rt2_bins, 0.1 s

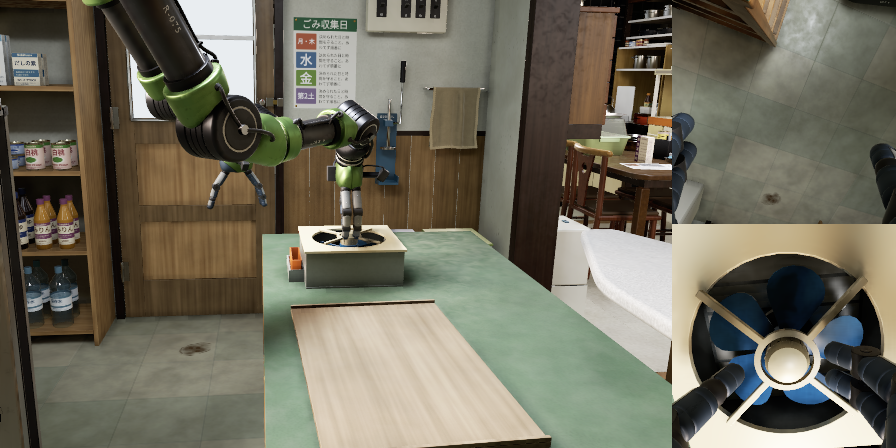R 573 110 102, 0 -2 -100, -24 -97 2, 60, tips 0 -39 146, 12 38 146, -12 39 147. L 441 593 68, 0 0 -100, -100 0 0, 126, tips 0 75 145, 12 -74 147, -12 -74 147. Base. Camera 65 -1089 427, 36 90 -24, 93 -37 2

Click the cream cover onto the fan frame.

0 128 127 126 128 128 128 137 128 128 128 128 128 128 128 128 128 128 128 128 128 128 128 0 128 128 128 128 128 128 128 128 128 128 128 128
